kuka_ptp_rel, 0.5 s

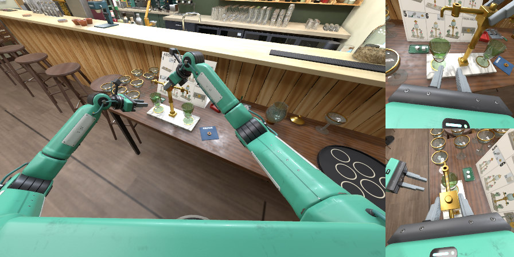R joints 67 -3 -41 65 -124 75 -17, 759 140 231, 31 64 -71, 89 -45 -1, 40. L joints 37 48 -27 98 -104 53 -20, 709 284 150, 63 -58 -52, -67 -74 1, 30. Torso joints 579. Base. Camera 135 3 588, 67 1 -75, 1 -100 0

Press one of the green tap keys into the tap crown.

R: PTP_REL {A1 1.43, A2 2.33, A3 0.68, A4 4.05, A5 1.48, A6 3.86, A7 2.13}
R: GRIP(67.9)
L: PTP_REL {A1 -2.53, A2 4.61, A3 1.75, A4 9.98, A5 2.38, A6 1.88, A7 3.64}
L: GRIP(29.3)
